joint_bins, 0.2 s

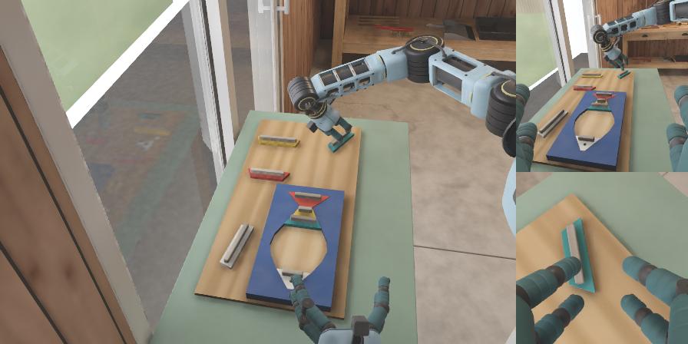R joints 82 79 -95 84 -107 111 63, 338 -568 97, -51 -31 -80, -53 85 1, 32, tips 19 -24 131, 19 24 131, -19 24 131, -19 -24 131. L joints 33 17 -3 92 -74 93 -152, 488 83 276, -9 -99 -7, -99 9 -8, 112, tips 19 66 131, 19 -66 131, -19 -66 131, -19 66 131. Torso joints 687. Base. Camera 612 470 866, -3 -76 -65, -100 8 -5

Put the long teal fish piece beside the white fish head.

121 137 124 128 114 111 105 74 128 128 128 128 128 128 128 128 128 128 128 128 128 128 128 128 128 128 128 255 128 128 128 128 128 128 128 128 128 128 128 128 128 128 128 128
